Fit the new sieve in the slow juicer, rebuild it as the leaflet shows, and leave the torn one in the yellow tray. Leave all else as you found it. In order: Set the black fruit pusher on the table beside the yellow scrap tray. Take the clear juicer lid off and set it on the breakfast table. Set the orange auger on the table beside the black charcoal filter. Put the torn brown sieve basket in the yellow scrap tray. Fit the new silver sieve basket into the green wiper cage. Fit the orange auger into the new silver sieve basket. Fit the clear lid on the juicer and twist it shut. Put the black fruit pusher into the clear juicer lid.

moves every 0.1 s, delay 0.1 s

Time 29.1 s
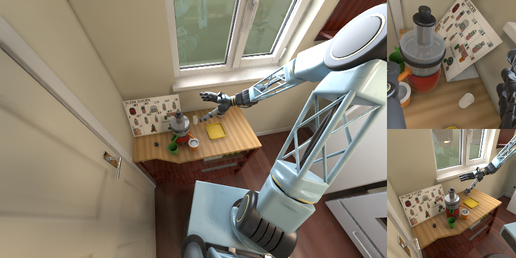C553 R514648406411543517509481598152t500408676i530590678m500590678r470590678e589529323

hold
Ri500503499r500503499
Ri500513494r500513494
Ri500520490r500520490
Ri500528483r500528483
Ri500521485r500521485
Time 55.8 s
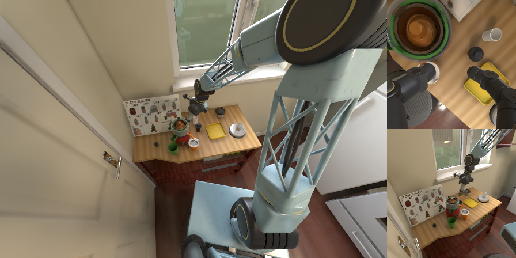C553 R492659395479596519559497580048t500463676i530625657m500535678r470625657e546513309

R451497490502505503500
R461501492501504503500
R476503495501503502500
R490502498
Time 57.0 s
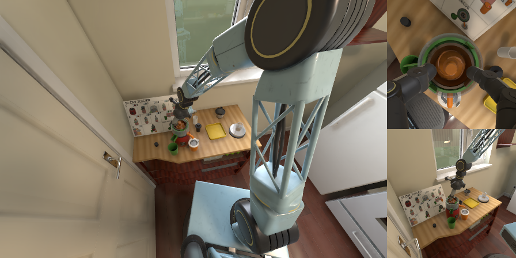C553 R475666392477595522565498576042t500466676i530625657m500531678r470625657e535516312

R501513499t500505500m500496500
R501505500t500505500m500496500
Rt500505500m500496500
Rt500505500m500496500
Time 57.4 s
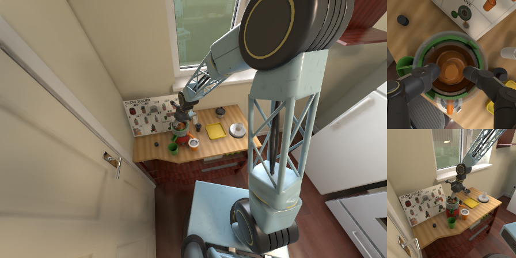C553 R475670392476595522565498576032t500472676i530625657m500527678r470625657e535518315

Rt500505500m500496500
Rt500505500m500496500
Rt500505500m500496500
Rt500505500m500496500
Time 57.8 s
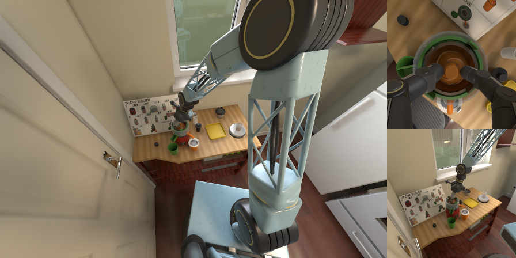C553 R475670392476595522565498576022t500477676i530625657m500522678r470625657e535518315

Rt500505500m500496500
Rt500501500m500499500
Rt500507497i500497503m500489496r500497503
Rt500514494i500493506m500479491r500493506
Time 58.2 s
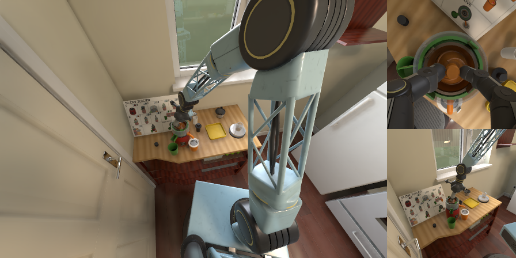C553 R475670392476595522565498576018t500479676i530625657m500521678r470625657e535518315

Rt500519492i500493506m500472487r500493506
Ri500492506r500492506
R500494500i500492506m500472488r500492506
R500484500i500492506r500492506
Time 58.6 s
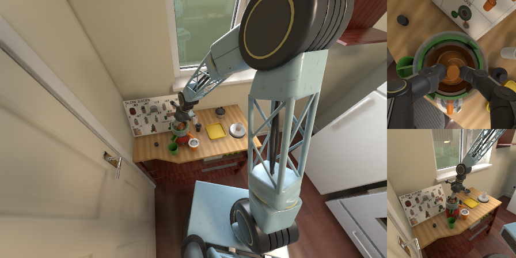C553 R475669392476595522565498576015t500481675i530615665m500520677r470615665e535518314

R501471500i500492505r500492505
R501461500i500492505r500492505
R500460500i500492505r500492505e511487476
R500466500i500492505r500492505e509490481
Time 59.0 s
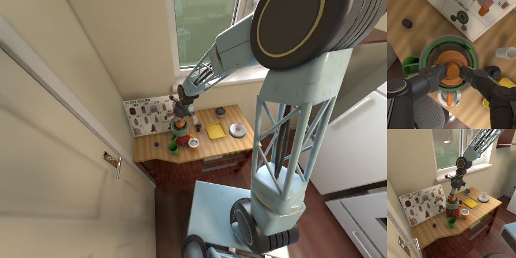C553 R475656392476594523565498576015t500481675i530605671m500520677r470605671e538513306

R500478500e506494488
R500489500
hold
hold
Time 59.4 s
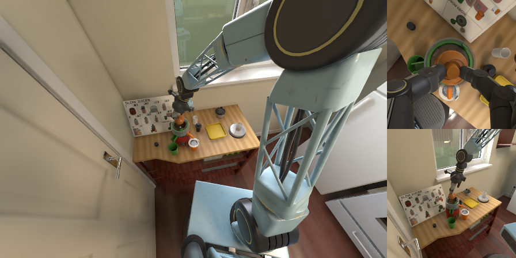C553 R475650392476595523565498576015t500481675i530600675m500520677r470600675e540511303

hold
R491491497
R479484494
R462485488500499499500
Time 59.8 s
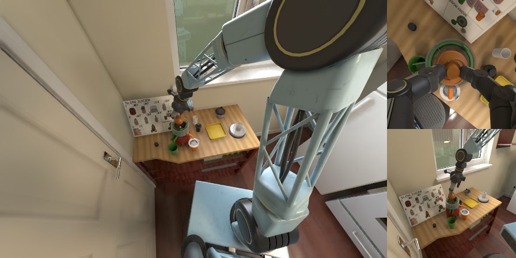C553 R471647391476595522565498576015t500481675i530600675m500520677r470600675e539511301

R451494485
R444503483500498500500
R443510482
R445515482
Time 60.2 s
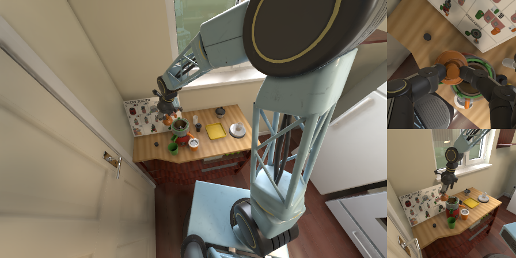C553 R450647385476595522563498577015t500481675i530600675m500520677r470600675e529513302

R446521483500499500500
R449526484
R452530485500499500500
R455534486501499501500
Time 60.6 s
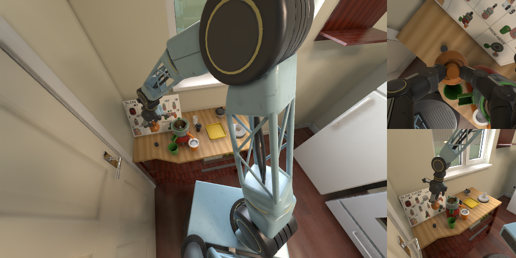C553 R429657378477595521562498578015t500481675i530600675m500520677r470600675e514519306

R458539486501498501500
R463544487
R467547489e462528514
R472551491500499501500e463530514
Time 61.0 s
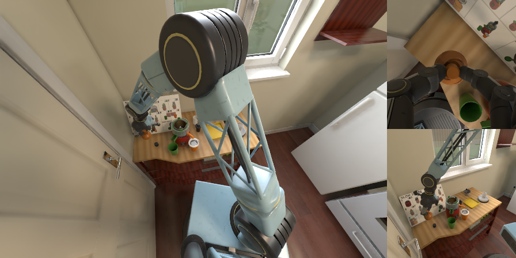C553 R413674374476595521561497579015t500481675i530600675m500520677r470600675e498529311

R478554493e463532513
R484556495500499500500e464533512
R489557495501499500500e467534512
R495552497e472532511
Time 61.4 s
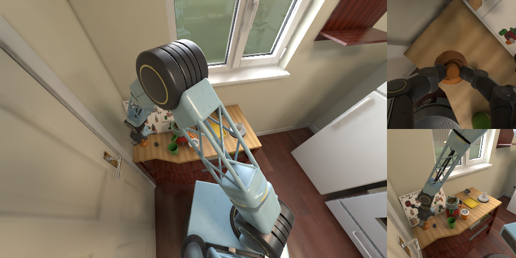C553 R405697371476595521560498580015t500481675i530600675m500520677r470600675e483542316

R498545499500499501500e478527509
R500531500e485519507
R501519500e491512504
R501507500e497505501
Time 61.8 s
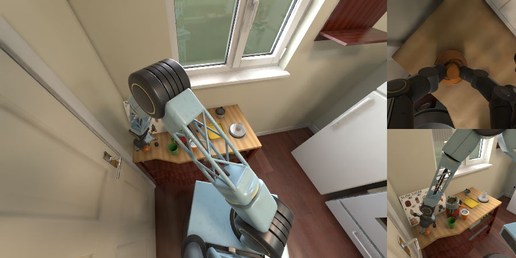C553 R405711371475595520559498581015t500481675i530600675m500519677r470600675e476551319

Re499502500
R501502500
hold
hold
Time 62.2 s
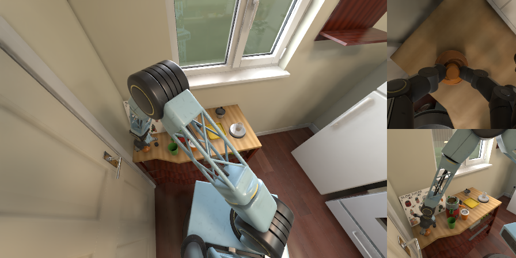C553 R404711371475595521559498581015t500481675i530600675m500519677r470600675e476551319

Rt500509497m500485495
R502501500t500501500m500499500
Rt500499500m500501500
R501501500
Rt500499500
Rm500501500
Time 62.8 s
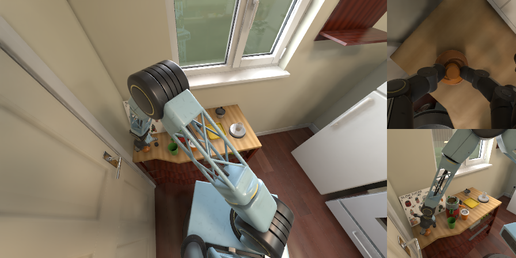C553 R405711371475595521559498581019t500479676i530600675m500522678r470600675e476551319

Rt500495500i500502499m500504500r500502499
Rt500489499i500513492m500510500r500513492
Rt500487499i500518488m500510500r500518488
Rt500491500i500517488m500506500r500518487
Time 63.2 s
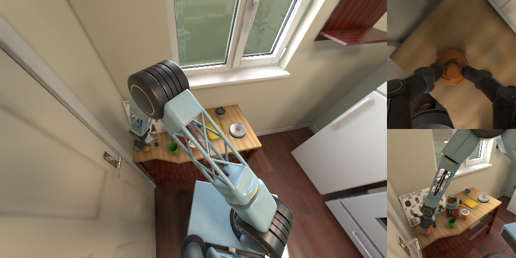C553 R405711371475595520559498581036t500470675i530610669m500530678r470610668e476551319

Ri500512491r500512490
R501492500t500497500i500508493m500502500r500508493
R500480500t500494500i500505495m500505500r500505496
R501464500501503500500t500491500m500508500
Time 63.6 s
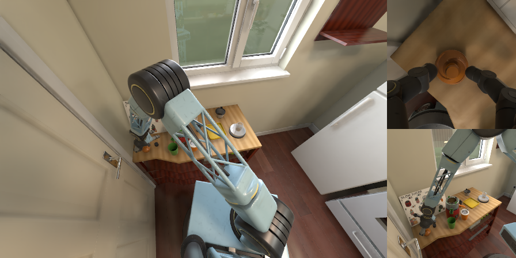C553 R405708371475595521559498581045t500465676i530620661m500533678r470623658e478549318

R503451501500507500500t500489500i500503497m500510500e516470480
R506444502500510500500t500489500i500503497m500511500e519466476
R511442504500512500500t500488500i500503497m500512500e521466475
R518445505500512499500t500488500i500506495m500512500e522468475
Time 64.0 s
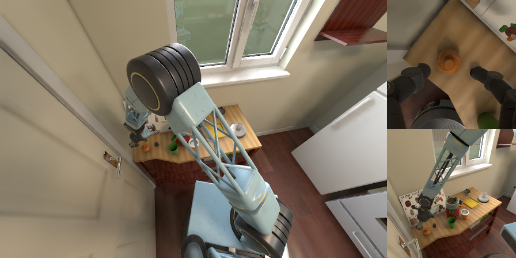C553 R407688371477594524568498573070t500453676i530618663m500546678r470624657e485536309

R524448507500513499500t500487500i500507494m500512500e525470477
R533454511500513499500t500487500i500508493m500512500e527472479
R539459513500512499500t500488500i500503497m500512500
R544466514500512499500t500488500m500512500
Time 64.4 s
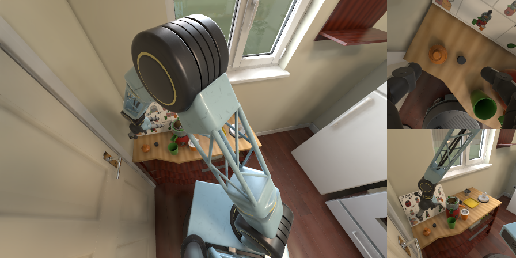C553 R419668375482594527580498560099t500438676i530625657m500560678r470624657e495525301

R549473515500512499500t500491500
R552481516500513500500
R554486517500512500500
R555491517500512499500
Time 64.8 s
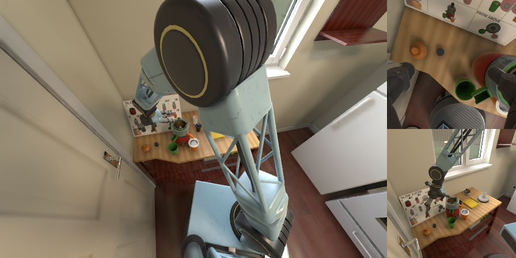C553 R440660381486594530589498545115t500430676i530624657m500568678r470624657e506518296

R556496517500512499500
R555500517500513499500
R555504517500512499500
R549506515500511499500
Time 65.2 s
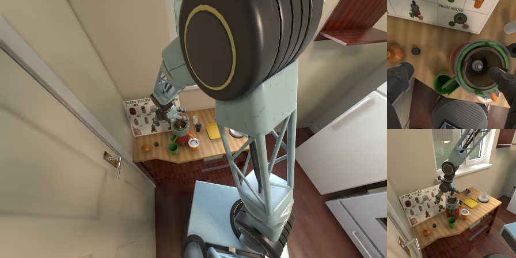C553 R462659388492595532596498529115t500430676i530624657m500568678r470624657e512515296

R541506513500509500500
R527505508500506500500
R513502504500503499500
R503501501
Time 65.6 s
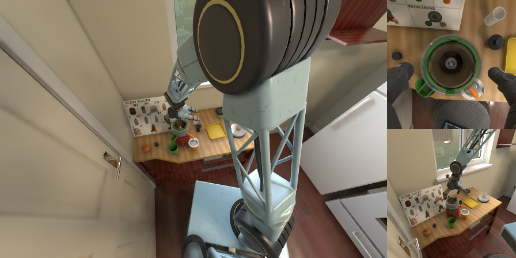C553 R474661392495595532598498521115t500430676i530624657m500568678r470624657e515514297

hold
R500500500500500500500
hold
R500501499t500505500m500498500
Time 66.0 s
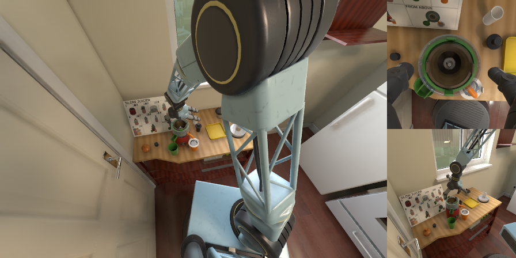C553 R474661392495595532598498520115t500430676i530624657m500568678r470624657e515515297

R501508500t500509500m500495500
R502514500t500507500
R502516500t500503500m500495500
R501513499m500495500
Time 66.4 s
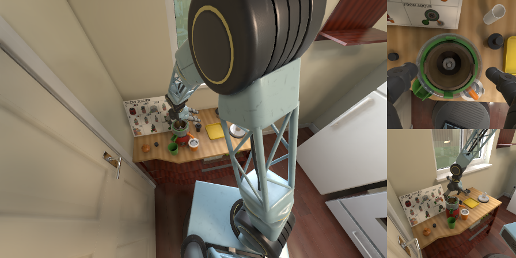C553 R475666392496595532598498520104t500436676i530624657m500564678r470624657e513516299

R501511499m500495500
R501510500t500502500m500495500
R500507500t500503500m500495500
Rt500504500m500495500
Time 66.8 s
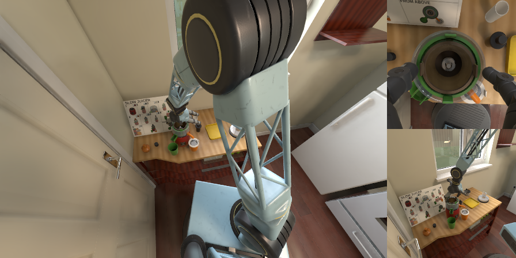C553 R475670392496595532598498520097t500437676i530624657m500558678r470624657e511518301

Rt500504500m500495500
Rm500499500
Rt500503500m500502500
Rt500501500m500497500
Rt500505500i500497503m500489499r500497502
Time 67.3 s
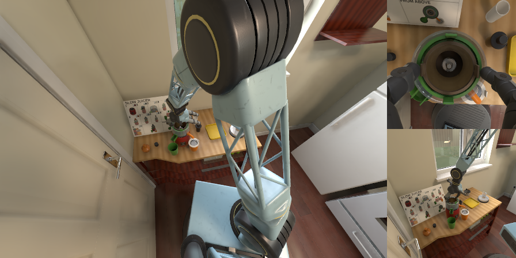C553 R475670392495595532598498520092t500440676i530624657m500555678r470624657e511518301

Rt500511500i500493506m500480498r500493506
Rt500515500i500493506m500477498r500493506
Ri500492506m500480498r500492506
Rt500519499i500492506m500477497r500492506
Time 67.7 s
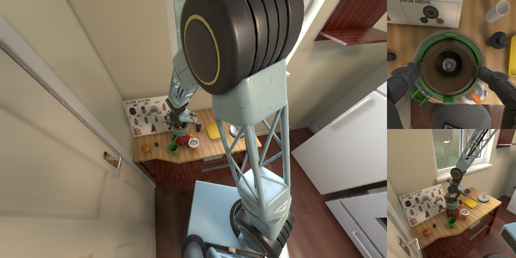C553 R474670392495595532598498520085t500440676i530617663m500549678r470617664e511518301

R501493500i500492506r500492506
R501482500i500492505r500492505
R501466501i500492505r500492505
R500454500i500492505r500493504
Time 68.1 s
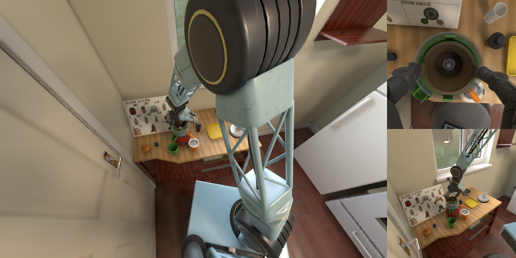C553 R475663392495595532598498520085t500441676i530607670m500550678r470606671e514515298

R499452500i500492504r500493504e523485479
R500460500
R500474501i500496502r500495502
R500488500i500495502
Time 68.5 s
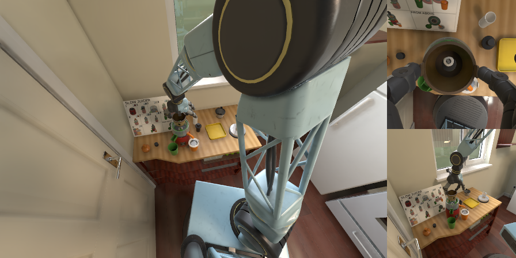C553 R475647392495595532598498520085t500442676i530599674m500550678r470599674e521510291

Rr500497501
Rr500496501
hold
R502499501
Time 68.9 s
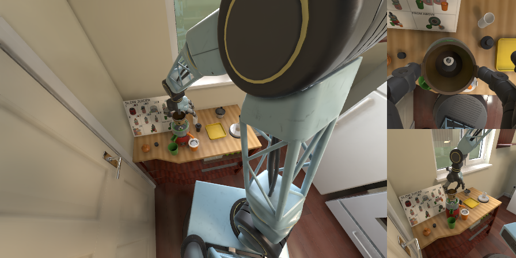C553 R475646392495595532598498520085t500442676i530595676m500550678r470594676e522510290

R510495503500502500500
R521490506500504500500
R536490510500506500500
R546494513500508500500
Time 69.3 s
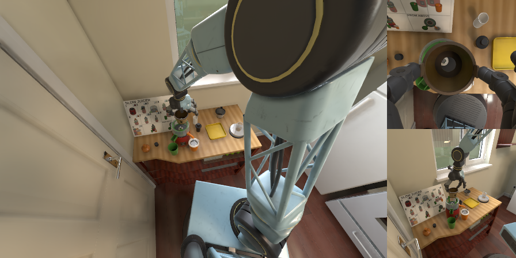C553 R482644394497595532599498516085t500442676i530595676m500550678r470594676e525509289

R552500516500509500500
R553504516500509500500
R553509515500508500500
R552513515500508499500
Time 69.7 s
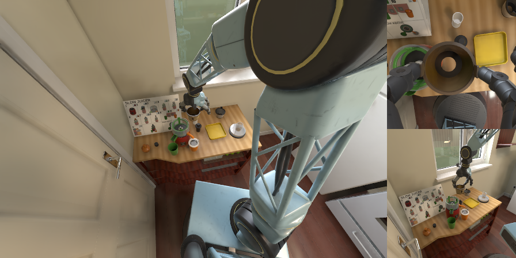C553 R503645400500595532600498504085t500442676i530595676m500550678r470594676e530508291

R551517514500509499500
R549521514500509499500
R547526513500509500500
R544531513500509500500
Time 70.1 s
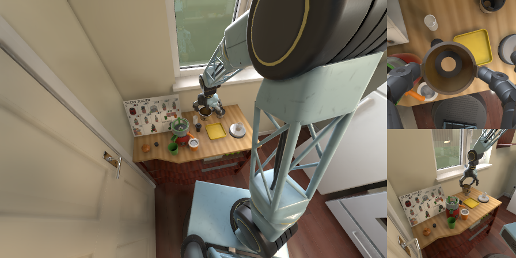C553 R523653406505595532600498492085t500442676i530595676m500550678r470594676e531511299

R540536512501509500500
R536540510501509499500
R530544508500509499500
R525548507500509500500
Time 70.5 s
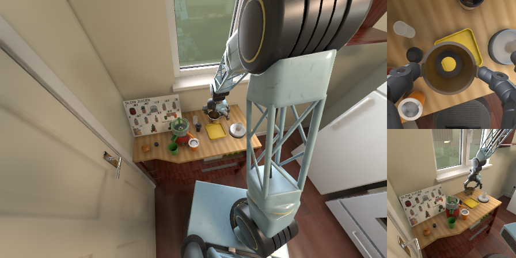C553 R538669410509595531598498479085t500442676i530595676m500550678r470594676e530518313

R519551505501509500500
R515553503501508500500
R509553502500508500500
R506552501500508500500
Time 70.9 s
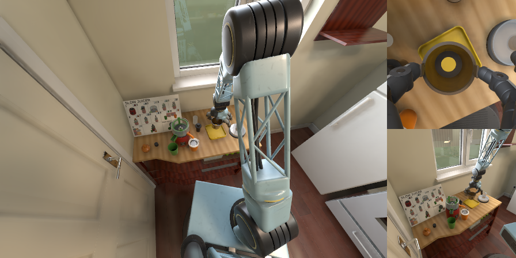C553 R545690412512595530595498468085t500442676i530595676m500550678r470594676e527529329

R503543500
R500532499
R500521500
R500515500
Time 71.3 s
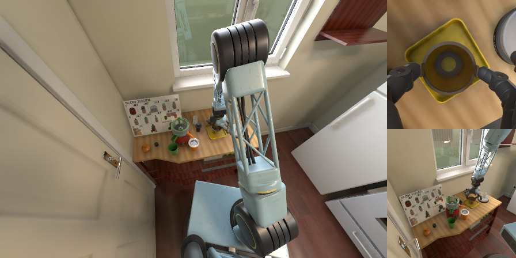C553 R545705412513595529593498464085t500442676i530595676m500550678r470594676e524538338

hold
R500502499
hold
hold
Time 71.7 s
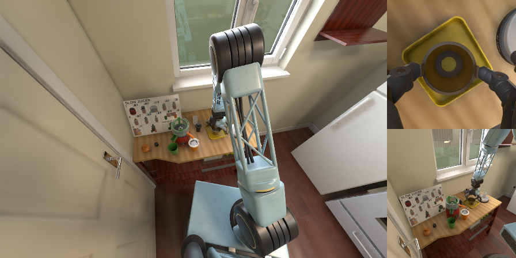C553 R545706412514595529593498464085t500442676i530595676m500550678r470594676e523539340

hold
R500501499t500509500m500488499
R500500500t500501500m500499500
Rt500499500m500501500
hold
Rt500499500
Rt500498500i500502499m500501500r500502499
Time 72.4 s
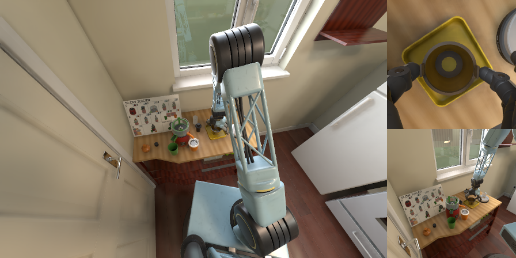C553 R545706412513595529593498464089t500440676i530595676m500552678r470594676e523539340

Rt500493501i500505497m500505500r500506498
Rt500483500i500516492m500514500r500518491
Ri500517490m500515500r500520489
Ri500516490r500518488
Rt500496500i500515489r500513490
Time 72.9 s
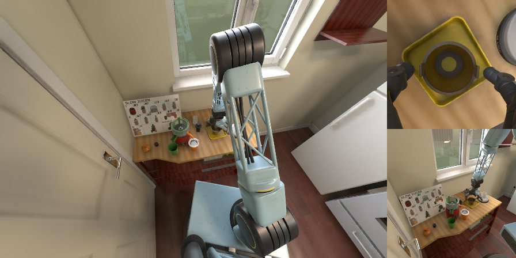C553 R545706412513595529593498464117t500425676i530610668m500566678r470612667e523539340

R500494500500501500500r500509493
R500482500500502500500t500502500i500507494r500506495
R500473501499506502500
R501471502497512505500t500503499i500502498e512483485
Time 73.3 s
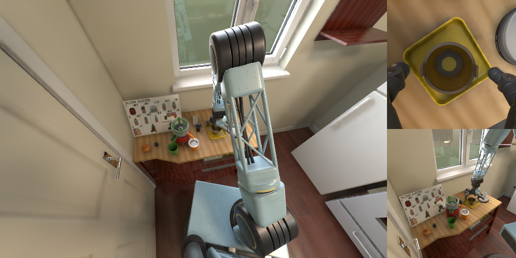C553 R545702412514595529593498462121t500424676i530623658m500568678r470624658e523536335

R503474506496517507500r500503497
R504476509496518508500t500503500
R504478514496518508500t500503500
R506481517496518508500
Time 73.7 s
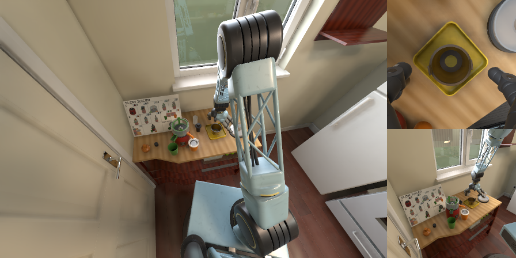C553 R546691415510597522582505443118t500427676i530624657m500568678r470622660e529531332

R507486522496518508500
R507490523496518508500r500504496
R509495525496518508500
R509498526497518508500
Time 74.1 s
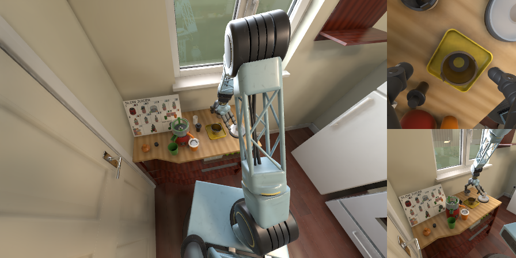C553 R548686423504599515564509423116t500429676i530624657m500568678r470622660e532534337

R510501526497518508500r500503497
R509503525497518508500
R509505525496518508500
R509506525497518508500
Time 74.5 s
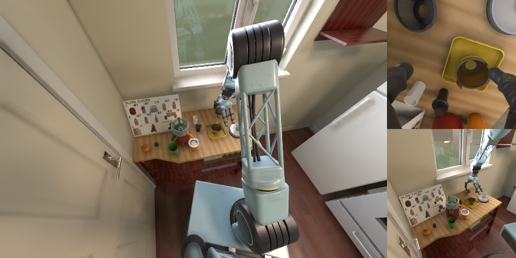C553 R552686433496599510541510409116t500429676i530624657m500568678r470621660e536541344

R509508524497518508500r500503497
R509508524497518508500
R509509524497518508500
R509510524497518508500r500503497
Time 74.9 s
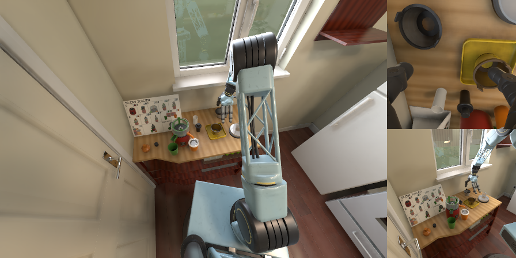C553 R555689443487599507516509402116t500429676i530624657m500568678r470620661e541550353

R509511523497518508500e518522518
R509511523497518508500
R509511522497518508500r500503497
R508512522497518508500
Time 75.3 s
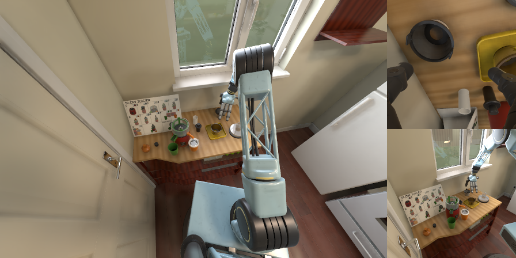C553 R558694452479597506490504401116t500429676i530624657m500568678r470619662e547560360

R507511520497516507500r500503497
R506509516498513506500r500507494
R504506510499509504500
R502503505r500508493
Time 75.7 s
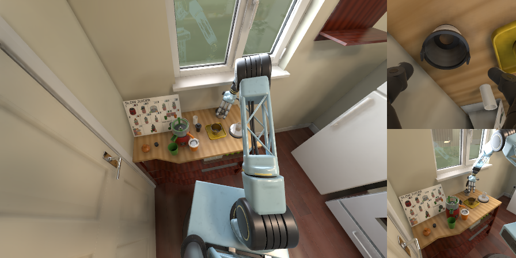C553 R561698460471595507469498405116t500429676i530624657m500568678r470620661e552567364

Rr500503497
hold
hold
R497508500t500504500m500496500
